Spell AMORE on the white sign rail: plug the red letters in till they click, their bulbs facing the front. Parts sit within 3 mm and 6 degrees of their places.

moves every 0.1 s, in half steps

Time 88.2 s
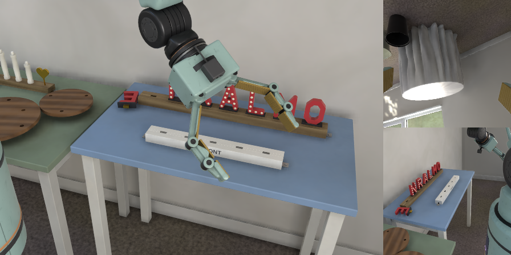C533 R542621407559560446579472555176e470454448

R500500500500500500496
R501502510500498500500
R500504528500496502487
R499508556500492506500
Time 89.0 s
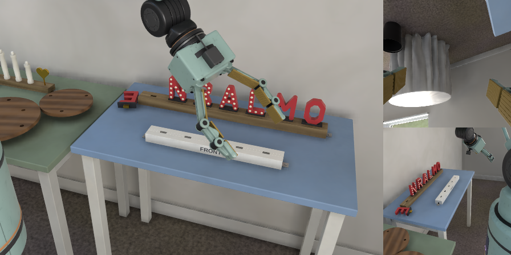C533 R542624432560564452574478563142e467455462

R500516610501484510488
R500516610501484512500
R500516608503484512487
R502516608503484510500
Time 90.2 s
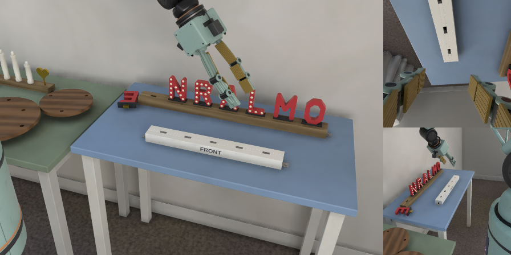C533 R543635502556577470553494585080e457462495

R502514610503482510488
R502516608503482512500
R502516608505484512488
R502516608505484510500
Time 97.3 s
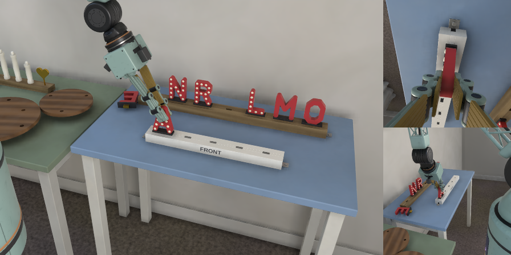C533 R486661514549586484531500595018e441471522

R498498500
R498496500
hold
hold
R498496500500500500516
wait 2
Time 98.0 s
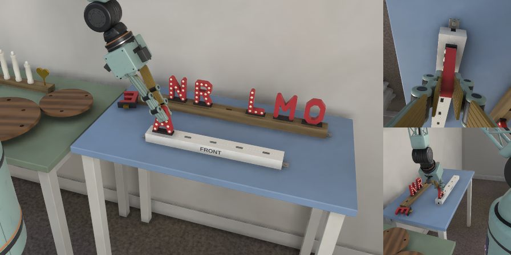C533 R486661514549586484531500595018e441471522

hold
hold
hold
hold
hold
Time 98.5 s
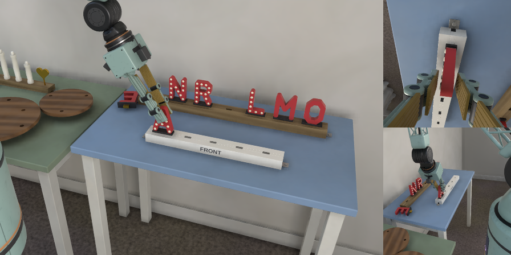C533 R486661514549586484531500595034e441470522

R510484497
R522466495500500500507
R531444490
R541436490500500500509
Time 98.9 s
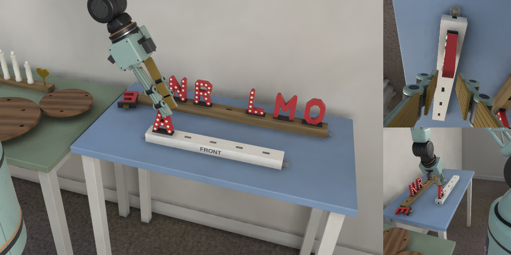C533 R490654513549586485531500595035e440464515

R560442498
R579460511
R596478526
R604486534
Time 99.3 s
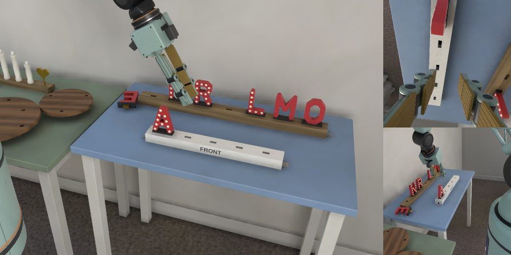C533 R509644516548586484531500595043e443458505

R607494540500500496500
R607498542
R607498542
R609498542
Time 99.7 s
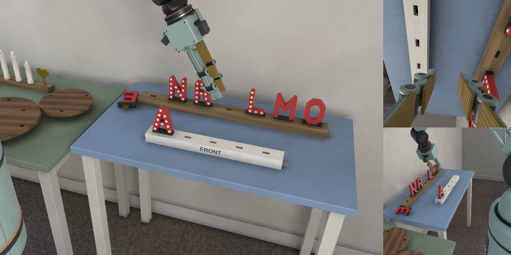C533 R531644525548586483532501595043e452464504

R609500540500498494500
R609500542
R609500542
R609498540
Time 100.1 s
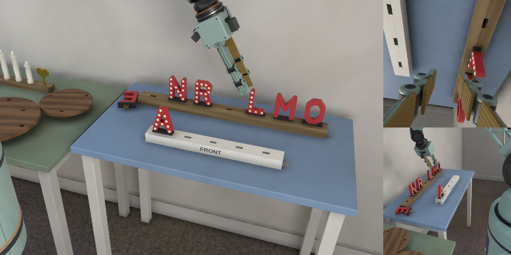C533 R551644532548586483532502595043e462472505

R607504540502498494500
R602508536
R592514529
R575522518
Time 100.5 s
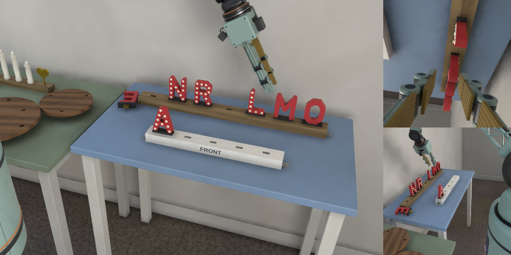C533 R575646540548586482532502595043e471483507

R558538507
R548554497
R540562492502498494500
R535562490
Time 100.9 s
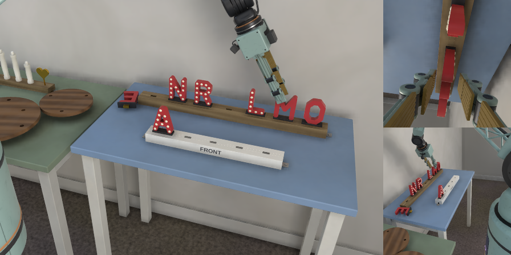C533 R585657540549585483531501595043e480494508

R529556490
R522544493
R510524495
hold
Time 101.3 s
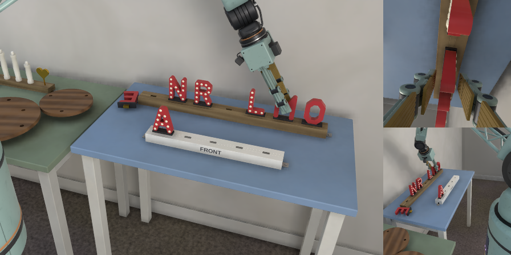C533 R589664538550585483531500595043e485501509

hold
hold
R500500502500500500460
R500500502500500500460
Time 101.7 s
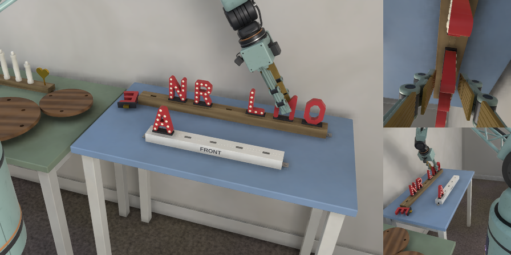C533 R589664538551585484531500595043e485501509

R500500500500500500460
hold
R500500500500500500469
hold
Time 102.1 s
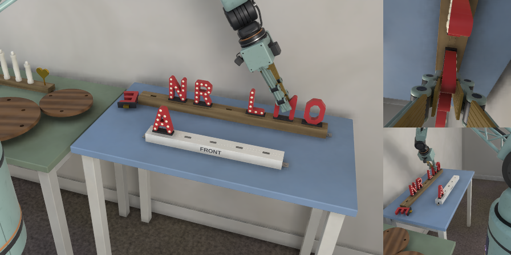C533 R589664538551585484531500595019e485501509

hold
hold
hold
hold
R500482500
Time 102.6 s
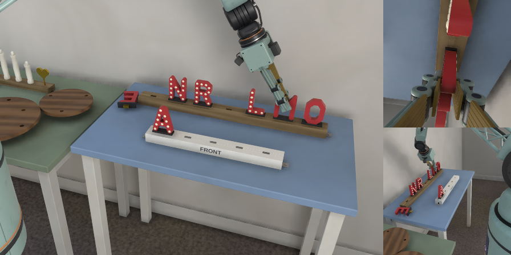C533 R589664538551585484531500595018e485501509

R498464500500502500500
R492456498504508500500
R484462493508518500500
R463472484516538499500
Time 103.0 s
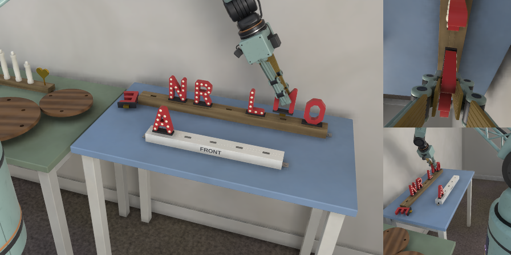C533 R587656538550585483537497593018e482495507

R440480475522560501500
R424492470526578500500
R416498467526588502500
R412502463524592507500
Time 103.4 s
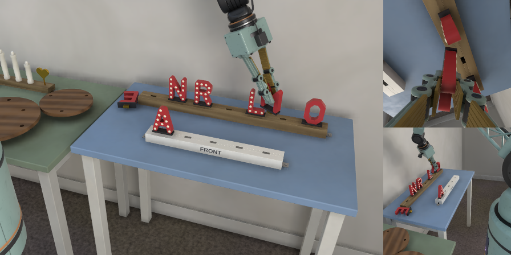C533 R574654533543587478572482566018e477489507

R412502463523594509500
R410502465521594511500
R410502467517596513500
R412502467515596515500
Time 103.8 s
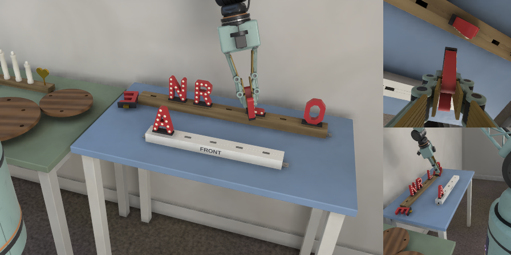C533 R553654524519594471597478493018e475485504

R416502467513596517500
R416502467513596521500
R416500469511596523500
R418500469508594526500
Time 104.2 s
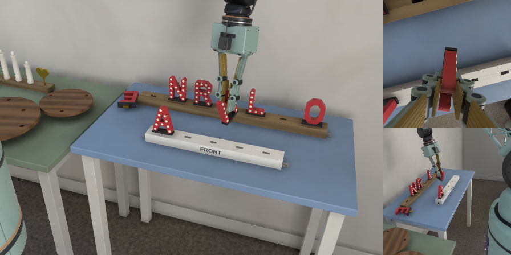C533 R535654518490597477571491430018e479483496

R418500469506594530500
R418502469506592532500
R422504470504592534500
R426506472502586534500
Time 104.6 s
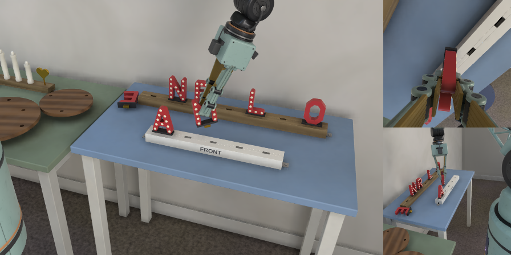C533 R518654511462593496512501401018e485482483

R439512478502576532500
R455518483501554524500
R473524490501532516500
R488516495500514508500
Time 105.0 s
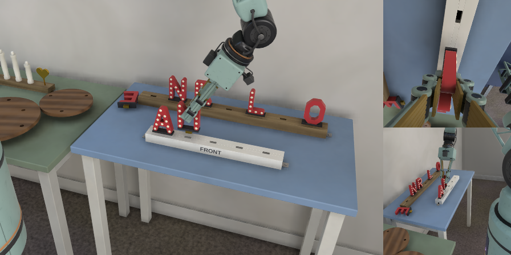C533 R508657508451586515472500404018e492485473

R498506498
hold
hold
R502506500498500500500
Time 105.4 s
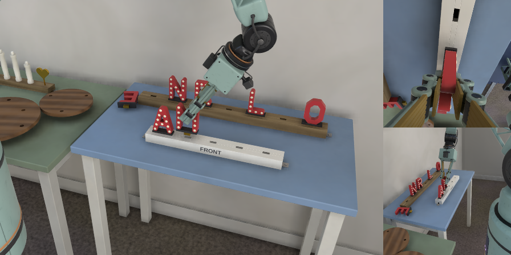C533 R507658507449585516469500405018e493486472

R504512500
R504518500
R500520500
R500518500
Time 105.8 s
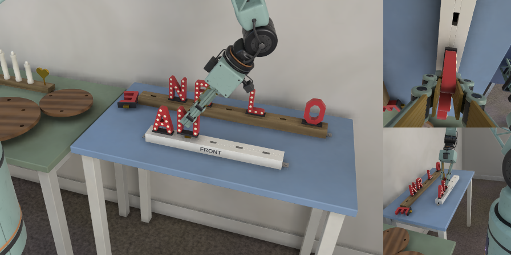C533 R508662507449584516469499405018e495489473

R500514500
hold
R500502500
hold
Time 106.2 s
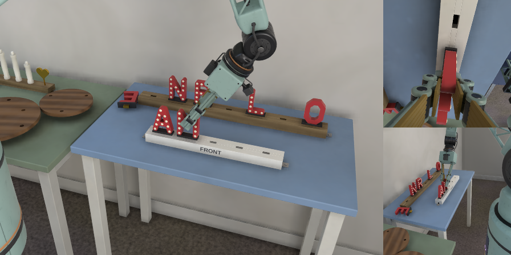C533 R508664507449585516469499405018e496490473

hold
R498508500
R496518500
R496526502
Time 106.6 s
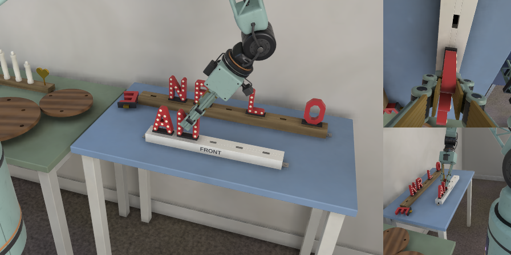C533 R508664507449585516469499405018e496490473

R494532502
R492534502500500498500
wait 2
R496520502
R500508500500500500500
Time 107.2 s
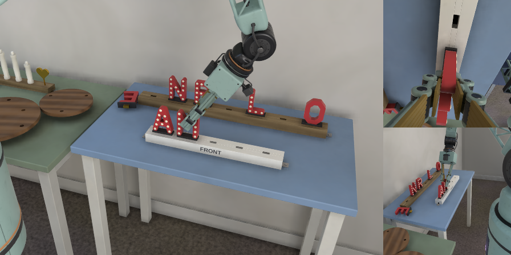C533 R508664507449585516469499405018e496490473

R500502500
R502498500
R502496500
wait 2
R502496500500500500515
hold
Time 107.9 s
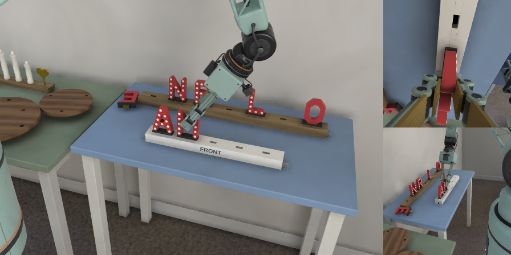C533 R508664507449585516469499405018e496490473

hold
hold
hold
hold
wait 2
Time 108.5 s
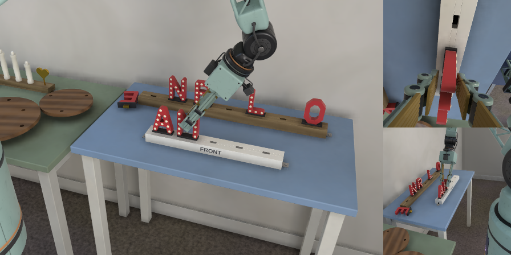C533 R508664507449585516469499405033e496490473

R500484500
R500462500500500500506
R500436500
R502422500500498500509
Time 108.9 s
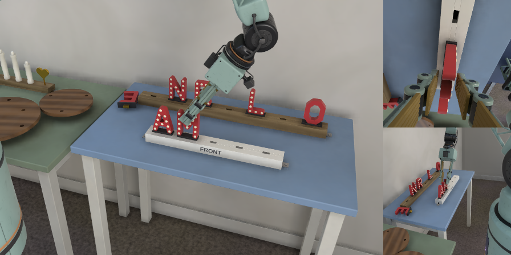C533 R508658507449585516469499405033e492484472

R514424503500486496500
R531440508501470490500
R557460515503448482500
R579476517505430476500
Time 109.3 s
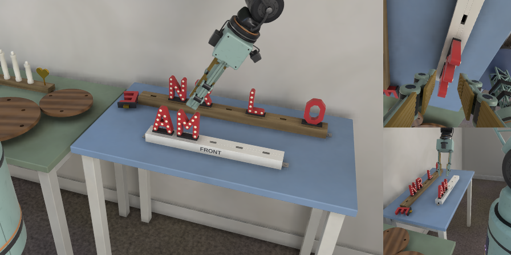C533 R512643508453588510483502401042e484476474

R593490521502418472500
R597500522500414470500
R600502524500412470500
R600502524498412470500
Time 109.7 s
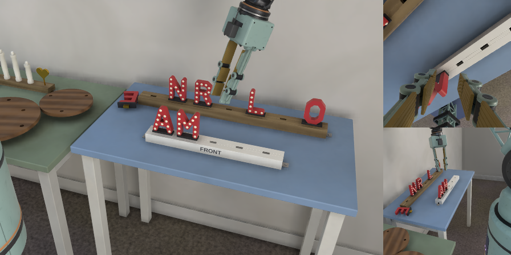C533 R535641513474596487549502413042e481478484

R602502524496412472500
R604502524494410474500
R606502524491408477500
R606502526489410477500
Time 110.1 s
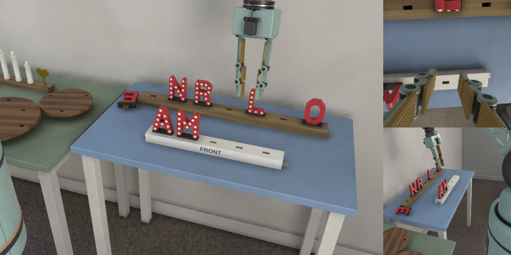C533 R556641518501597476591490461042e480481492

R606502526487410479500
R606502526483410483500
R606502526479410485500
R608502526477410485500
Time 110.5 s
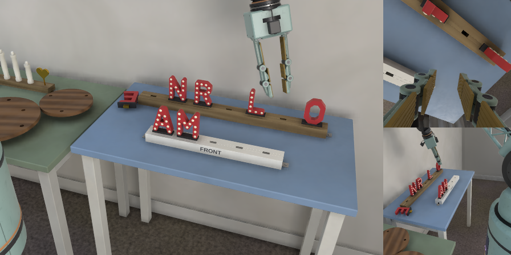C533 R578641523526593474595481526042e481486497

R608500526477410487500
R606502526473412490500
R600510524471418492500
R589518521474426494500
